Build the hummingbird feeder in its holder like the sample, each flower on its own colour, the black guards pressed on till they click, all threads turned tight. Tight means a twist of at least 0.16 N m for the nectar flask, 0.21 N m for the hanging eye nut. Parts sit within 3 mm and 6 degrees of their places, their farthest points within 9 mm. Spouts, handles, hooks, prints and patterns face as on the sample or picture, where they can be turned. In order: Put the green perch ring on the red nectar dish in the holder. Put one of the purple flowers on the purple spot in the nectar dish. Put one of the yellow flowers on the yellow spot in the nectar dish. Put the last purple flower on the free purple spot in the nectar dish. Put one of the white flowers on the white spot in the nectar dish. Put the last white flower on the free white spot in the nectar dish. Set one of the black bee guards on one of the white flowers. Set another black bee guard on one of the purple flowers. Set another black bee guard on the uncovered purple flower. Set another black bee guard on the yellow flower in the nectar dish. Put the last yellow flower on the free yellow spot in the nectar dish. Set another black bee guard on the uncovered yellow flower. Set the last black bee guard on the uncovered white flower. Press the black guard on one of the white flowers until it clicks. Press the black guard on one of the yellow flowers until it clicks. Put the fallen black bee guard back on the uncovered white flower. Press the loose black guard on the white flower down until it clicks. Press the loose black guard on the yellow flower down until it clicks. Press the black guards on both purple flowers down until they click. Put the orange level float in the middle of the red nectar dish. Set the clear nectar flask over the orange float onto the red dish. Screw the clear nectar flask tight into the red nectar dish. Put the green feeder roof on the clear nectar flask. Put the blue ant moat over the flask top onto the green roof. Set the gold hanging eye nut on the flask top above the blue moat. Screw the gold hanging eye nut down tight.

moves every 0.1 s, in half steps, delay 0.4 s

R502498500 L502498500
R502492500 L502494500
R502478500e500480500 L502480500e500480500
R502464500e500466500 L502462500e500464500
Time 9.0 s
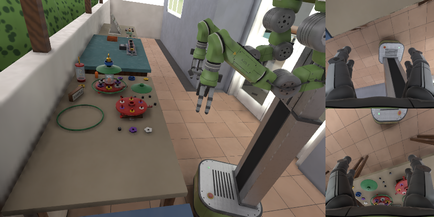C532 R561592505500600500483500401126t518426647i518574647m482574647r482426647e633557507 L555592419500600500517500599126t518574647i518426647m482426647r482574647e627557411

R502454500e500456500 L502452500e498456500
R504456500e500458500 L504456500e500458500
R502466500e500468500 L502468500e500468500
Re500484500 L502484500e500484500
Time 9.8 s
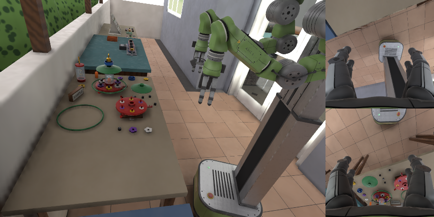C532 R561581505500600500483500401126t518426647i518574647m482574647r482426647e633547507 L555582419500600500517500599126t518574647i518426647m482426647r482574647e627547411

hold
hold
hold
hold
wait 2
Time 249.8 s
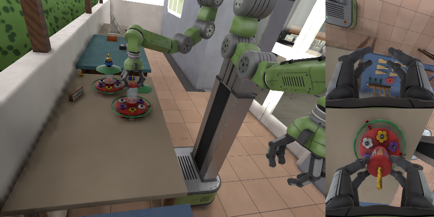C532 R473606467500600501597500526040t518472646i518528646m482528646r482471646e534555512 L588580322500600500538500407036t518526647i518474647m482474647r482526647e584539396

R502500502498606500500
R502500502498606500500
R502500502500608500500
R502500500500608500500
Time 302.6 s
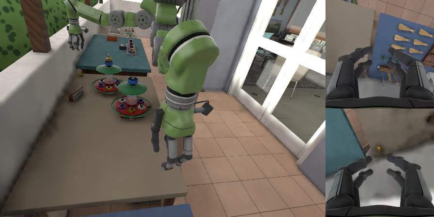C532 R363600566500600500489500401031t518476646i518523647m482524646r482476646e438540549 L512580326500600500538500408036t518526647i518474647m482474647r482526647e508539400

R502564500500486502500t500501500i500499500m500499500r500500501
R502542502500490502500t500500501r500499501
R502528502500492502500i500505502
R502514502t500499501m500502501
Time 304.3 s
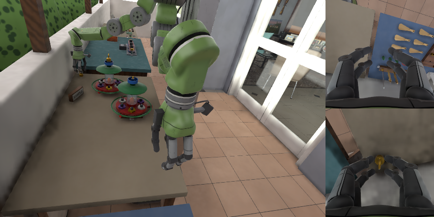C532 R363641568500600500490500400023t518480647i518519647m482519646r482481647e433552551 L512580326500600500538500408036t518526647i518474647m482474647r482526647e508539400

hold
hold
Rt500504500i500497500m500498500r500503500
R500500502t500506500i500495500m500496500r500505500
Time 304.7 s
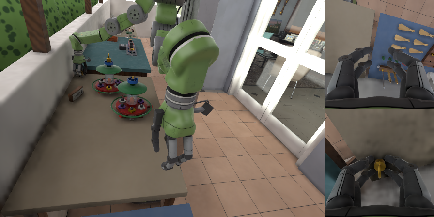C532 R364647567500600500481500402023t518480647i518519647m482519646r482481647e432551551 L512580326500600500538500408036t518526647i518474647m482474647r482526647e508539400

Rt500506500i500495500m500496500r500505500
R502500502t500506500i500495500m500495500r500505500
Rt500506500i500495500m500495500r500505500
Rt500506500i500495500m500495500r500505500
Rt500506499i500494500m500495500r500505500
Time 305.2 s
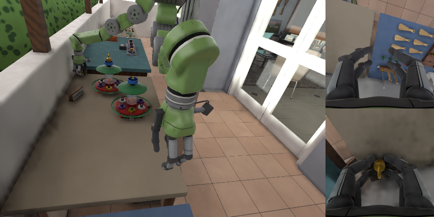C532 R363647567500600500481500402017t518484647i518517647m482518646r482483647e431551551 L512580326500600500538500408036t518526647i518474647m482474647r482526647e508539400

Rt500505499i500494500m500495500r500505500
Ri500494500m500495500r500506500
Rm500495500
Ri500496498m500497498r500504498
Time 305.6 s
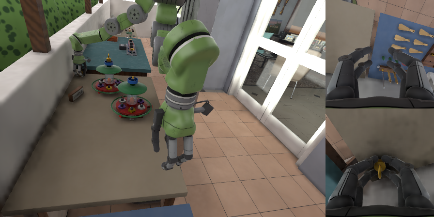C532 R363647568500600501481501402003t518491647i518510647m482512647r482489647e431551551 L512580326500600500538500408036t518526647i518474647m482474647r482526647e508539400

R502500502t500507497i500490496m500492496r500509496
R502492502t500508497i500489495m500491496r500510495
R502482502
R500470502
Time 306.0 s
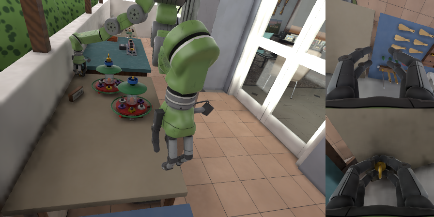C532 R363647567500600500481500402000t518493647i518507648m482509647r482493648e431551551 L512580326500600500538500408036t518526647i518474647m482474647r482526647e508539400

R504462498m500493497
R509446489e523498490
R517434476500498500500
R522416464500496500500
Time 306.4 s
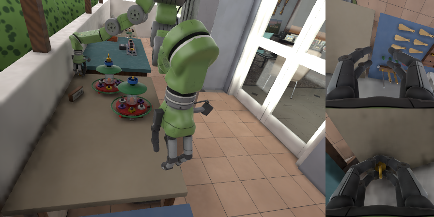C532 R363645568500600500481500402000t519496646i518504646m482506646r482496646e432552551 L512580326500600500538500408036t518526647i518474647m482474647r482526647e508539400

R527406459
R527400457500496498500
R527400455498494498500
R525400456
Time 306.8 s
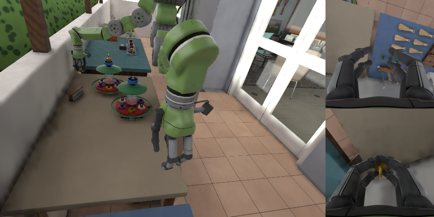C532 R365635565500600501481500402000t519497646i518504646m482506646r482496646e438552549 L512580326500600500538500408036t518526647i518474647m482474647r482526647e508539400

R527402457500496498500 L502498502
R529404453500496498500
R532406449498494498500
R532408443
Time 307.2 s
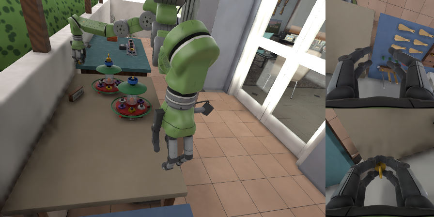C532 R370615556499600501484501401000t519497646i518504646m482506646r482496646e446551544 L512580326500600500538500408036t518526647i518474647m482474647r482526647e508539400

R537414438500496498500
R542426430500496498500
R546438425500494498500
R549458415498494498500
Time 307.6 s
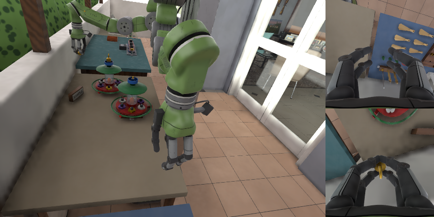C532 R375596546499600501487500401000t519497646i518504646m482506646r482496646e452546541 L512580326500600500538500408036t518526647i518474647m482474647r482526647e508539400

R554478409e531502477 Le500498500
R556494405498496498500e531514477 Le500496500
R557500403500496498500
R557500403500494498500
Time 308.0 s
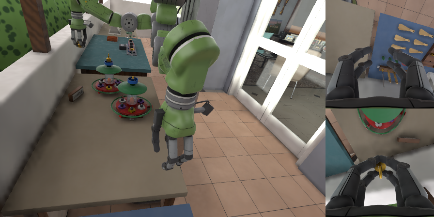C532 R383580532499600501491501400000t519497646i518504646m482506646r482496646e458539536 L512580326500600500538500408036t518526647i518474647m482474647r482526647e508539400

R556500405
R558500406498496500500
R558500406498496500500
R557500403498494500500
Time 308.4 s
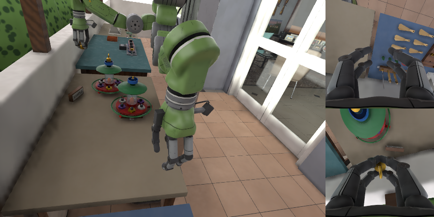C532 R394577512499600501493501400000t519497646i518504646m482506646r482496646e464540532 L512580326500600500538500408036t518526647i518474647m482474647r482526647e508539400

R554500405498494498500
R556500405
R556500407498496500500
R554498409498494500500e502492466
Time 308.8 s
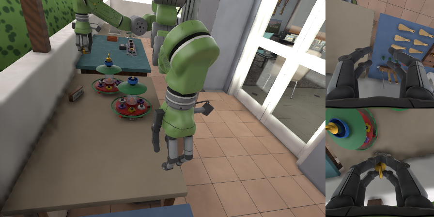C532 R405577492499600501497501400000t519497646i518504646m482506646r482496646e469542528 L512580326500600500538500408036t518526647i518474647m482474647r482526647e508539400

R549498417e500488466
R542498430498496500500e499490468
R534500445498496500500e501494474
R524496462498496500500e500492480
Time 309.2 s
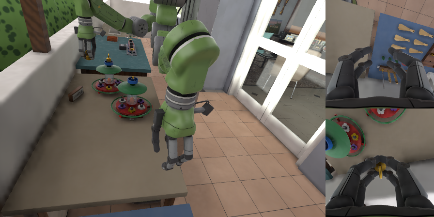C532 R416578472500600501500501400000t519497646i518504646m482506646r482496646e469543521 L512580326500600500538500408036t518526647i518474647m482474647r482526647e508539400

R516498478e499494488
R509498489498498500500
hold
hold
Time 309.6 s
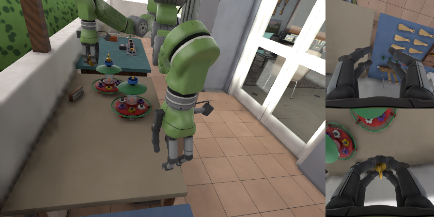C532 R425578457500600501503501400000t519497646i518504646m482506646r482496646e469540515 L512580326500600500538500408036t518526647i518474647m482474647r482526647e508539400

hold
hold
hold
R502500504
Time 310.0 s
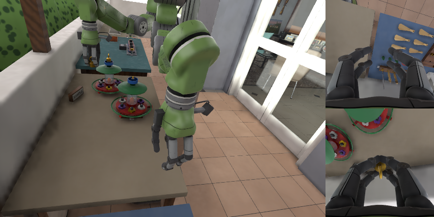C532 R427577453500600501505501400000t519497646i518504646m482506646r482496646e469540513 L512580326500600500538500408036t518526647i518474647m482474647r482526647e508538400

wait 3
B496499500
B486495500
B472489500
B459483500
B449479501
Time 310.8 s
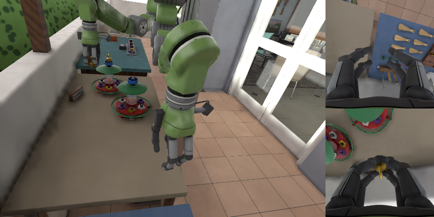C532 R427578453500600500505500400000t519497646i518504646m482506646r482496646e469540513 L512580326500600500538500408036t518526647i518474647m482474647r482526647e508538400

B444477501
B444477501
B450480500
B461484500
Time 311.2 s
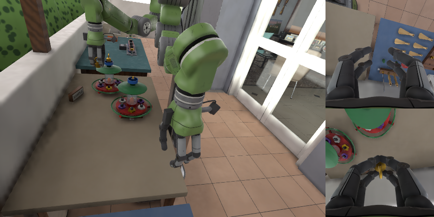C532 R434578458501600501505501400000t519497646i518504646m482506646r482496646e479540519 L520580330500600500538500408036t518526647i518474647m482474647r482526647e517538406

B475490500
B489496500
hold
hold
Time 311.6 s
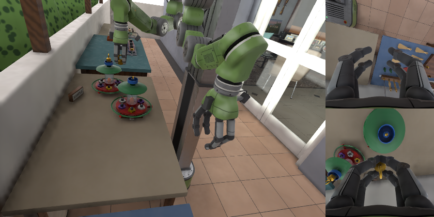C532 R458577473499600500505500400000t519497646i518504646m482506646r482496646e499540532 L544579346499600499538500408036t518526647i518474647m482474647r482526647e537538419

hold
hold
hold
hold
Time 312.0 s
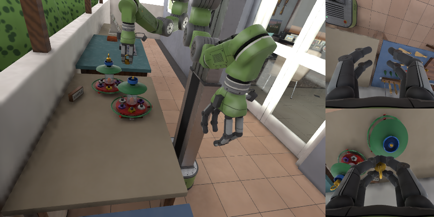C532 R463577476500600500505500400000t519497646i518504646m482506646r482496646e505540535 L549580349499600500538500408036t518526647i518474647m482474647r482526647e543538422

hold
hold
hold
hold
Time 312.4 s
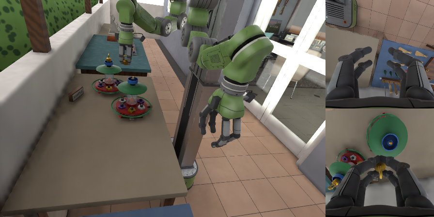C532 R462578475500600500505500400000t519497646i518504646m482506646r482496646e505540535 L548580348500600500538500408036t518526647i518474647m482474647r482526647e543538423

R494506499
R492512499
R494522499e496506498
R498528500
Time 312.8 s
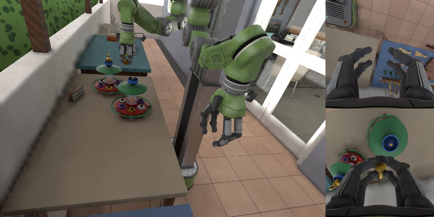C532 R463578476500600500505500400000t519497646i518504646m482506646r482496646e505540535 L548580348500600500538500408036t518526647i518474647m482474647r482526647e543538422

R502526502
R502516502498500500500
R502508502
hold
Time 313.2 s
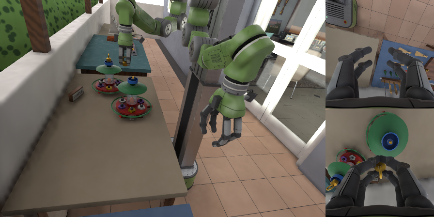C532 R461580475500600501505501400000t519497646i518504646m482506646r482496646e504541535 L548580348500600500538500408036t518526647i518474647m482474647r482526647e543538423

hold
hold
R515500496500498500500
R530502485500496500500
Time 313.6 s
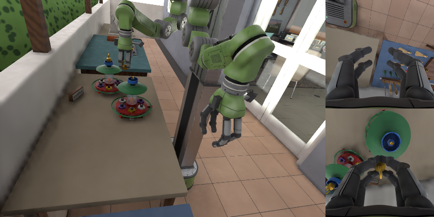C532 R461585475500600500505500400000t519497646i518504646m482506646r482496646e504543535 L548580348500600500538500408036t518526647i518474647m482474647r482526647e543538423

R543504476500492500500
R549504473500492502500
R545508477500492502500
R534512484
R519514492
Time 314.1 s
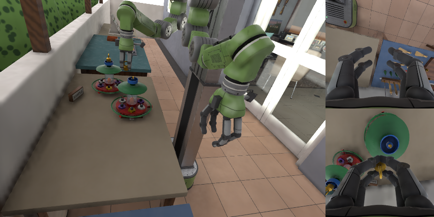C532 R463585473500600500506500400000t519497646i518504646m482506646r482496646e505544535 L548580348500600500538500408036t518526647i518474647m482474647r482526647e543538423

R508514497498498498500
R502516502
R500516502
R502516502
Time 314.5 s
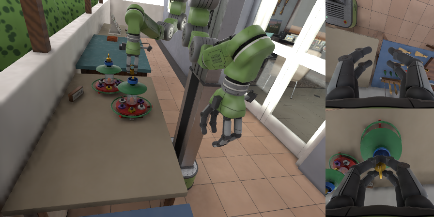C532 R472587468499600500511501401000t519497646i518504646m482506646r482496646e508545533 L548580348500600500538500408036t518526647i518474647m482474647r482526647e543538423

R502514502
hold
hold
hold
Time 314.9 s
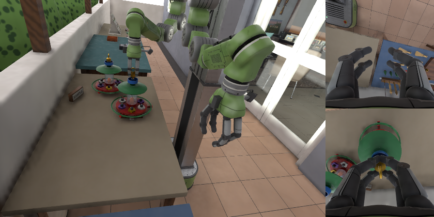C532 R473590467500600500512500401000t519497646i518504646m482506646r482496646e508547533 L548580348500600500538500408036t518526647i518474647m482474647r482526647e543538423

hold
R502502502500542500500t500508496i500487494m500488495r500512494
R502502504500582500500t500512494i500482490m500483491r500517491
R502502504500602500500t499513493i500482490m500482491r500517491
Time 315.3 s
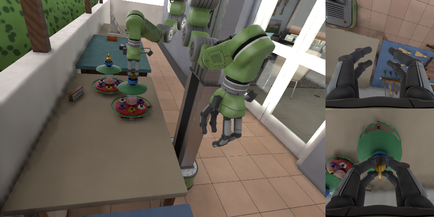C532 R473592467500600500512500401000t519497646i518504646m482505646r482496646e508549533 L548580348500600500538500408036t518526647i518474647m482474647r482526647e543538423

R502502504500602500500
R502502504502602500500e499510494
R502502504502602500500
R504502502500604500500
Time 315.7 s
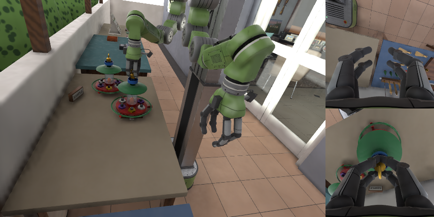C532 R473592467500600500467500405000t520497646i518503646m482504645r482498645e508551533 L548580348500600500538500408036t518526647i518474647m482474647r482526647e543538423

R504502504500598500500
R502502504500562500500
R502502502500526500500
hold
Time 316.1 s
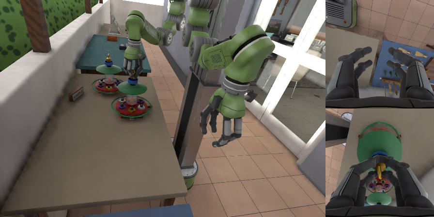C532 R473592467500600500413500451000t519496646i518503646m482505645r482498645e507554532 L548580348500600500538500408036t518526647i518474647m482474647r482526647e543538423

hold
hold
Rt499513493m500483491
R504504504t499507496i500490494m500490494r500508495
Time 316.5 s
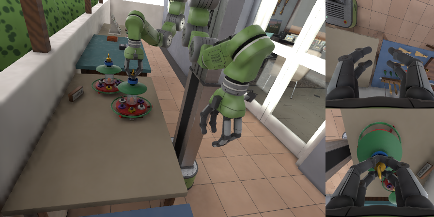C532 R473592467500600500403500478000t519496646i518503646m482505646r482498645e507555532 L548580348500600500538500408036t518526647i518474647m482474647r482526647e543538423

Rt499496499i500503499m500502499r500495500
R502504504500490500500t499488500i500513501m500511501r500486502
R502502502500452500500t499486501i500515502m500513502r500484502
R502500504500412500500t499488501i500516502m500513502r500484502
R502496504500388500500t500496501i500509501m500506501r500493501
R502498502500384500500i500502500m500501500r500498500e504474504
R500498500500384500500i500498500r500501500
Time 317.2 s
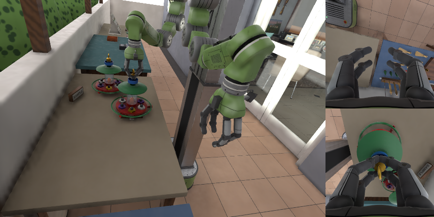C532 R473593467500600500403500476000t519492645i518505644m482507645r482495644e507556532 L548580348500600500538500408036t518526647i518474647m482474647r482526647e543538423

R500498502500384500500t500501500r500502500
R500496502500384500500
R502496502500384500500
R502498502500384500500
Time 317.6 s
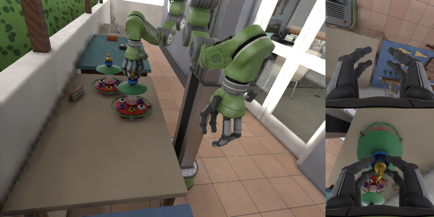C532 R473593467500600500442500419022t518482647i518520647m482518647r482481647e508552533 L548580348500600500538500408036t518526647i518474647m482474647r482526647e543538423

R502498502500384500500
R502498502498384500500e504476504
R502498502498384500500
R502498502500384500500
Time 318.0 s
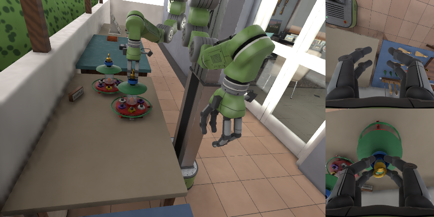C532 R473592467500600500520500402018t518483647i518517646m482518647r482483646e508548533 L548580348500600500538500408036t518526647i518474647m482474647r482526647e543538423

R502498502500384502500
R502498502500384502500
R502498502500384500500
R502498502500384500500e498500498 Le500498498
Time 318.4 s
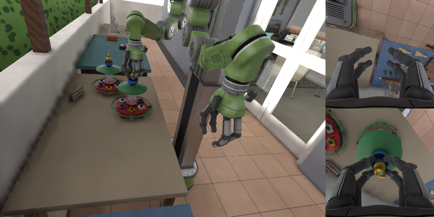C532 R473592467500600500585499448018t518483647i518517646m482518647r482483646e508544534 L548580348500600500538500408036t518526647i518474647m482474647r482526647e543538423

R502496502500384500500
R502498504500384500500
R502496502500384500500
R502498502500384500500
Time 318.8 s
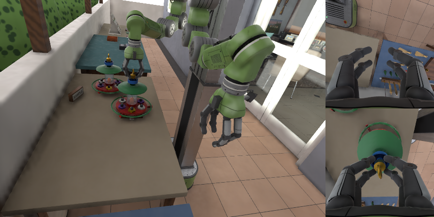C532 R473592467500600500596500527018t518483647i518517646m482518647r482483646e509540535 L548580348500600500538500408036t518526647i518474647m482474647r482526647e543538423

R502498502498384500500
R502498502498384500500
R500498504500386500500
R502498504500386500500
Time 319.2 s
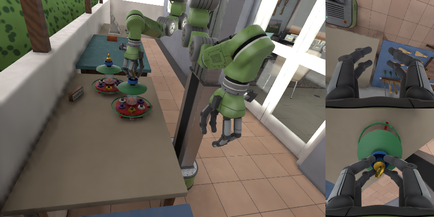C532 R473592467500600500546500589018t518483647i518517646m482518647r482483646e509538535 L548580348500600500538500408036t518526647i518474647m482474647r482526647e543538423

R502498502500392500500
R502498502500430500500
R500498502500472500500
Re498552496
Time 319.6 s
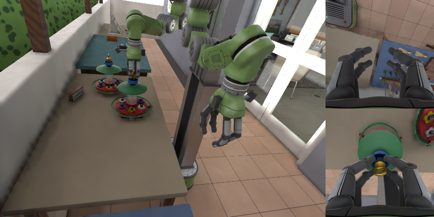C532 R473592467501600500466500594018t518483647i518517646m482517647r482483646e509535535 L548580348500600500538500408036t518526647i518474647m482474647r482526647e543538423

hold
R502504502t500503500i500498500m500497500r500502500
Rt500506500i500495500m500495500r500505500e500510500
R502504502m500495500
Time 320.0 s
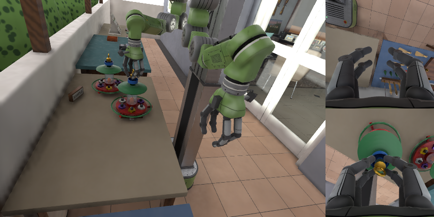C532 R473592467500600501424500565018t518483647i518517646m482517647r482483646e509533535 L548580348500600500538500408036t518526647i518474647m482474647r482526647e543538423

Rt500506500i500495500m500495500r500505500
Rt500506500i500495500m500495500r500505500
Rt500506500i500495500m500495500r500505500
Rt500505500i500495500m500495500r500505500
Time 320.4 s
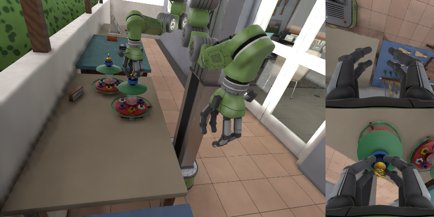C532 R473592467501600501424500565014t518486647i518515646m482515647r482485647e509534535 L548580348500600500538500408036t518526647i518474647m482474647r482526647e543538423

Rt500500499i500494500m500499500r500500499
R502500504500506500500t500504498i500496498m500495498r500504498
R502500504500544500500t500509495i500490494m500488494r500512494
R502498504500586500500t500515493i500484491m500481490r500519491
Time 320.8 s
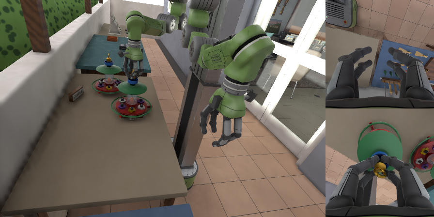C532 R473592467500600501424500565002t518492647i518510647m482510647r482490647e509535535 L548580348500600500538500408036t518526647i518474647m482474647r482526647e543538423

R502498502500608502500t500515493i500483491m500481490r500519491
R502498502500612502500i500483491
R502498502500614500500
R502498502498614500500
